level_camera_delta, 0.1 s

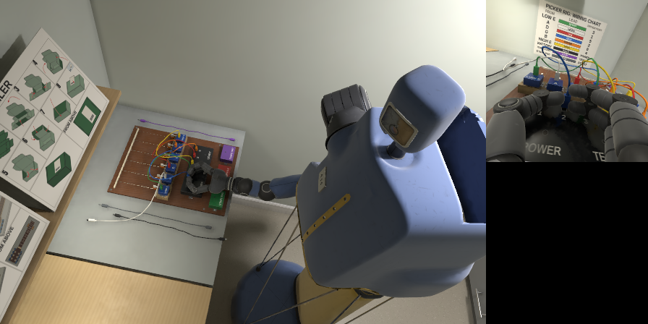R -65 1487 887, -97 11 22, 20 -21 96, 5, tips 0 -15 159, 15 12 160, -15 13 161. Base. Camera 1557, 10 83 55, 99 -12 0

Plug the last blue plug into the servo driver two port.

R498502501500500500495t500505498i500496498m500495498 B500500500
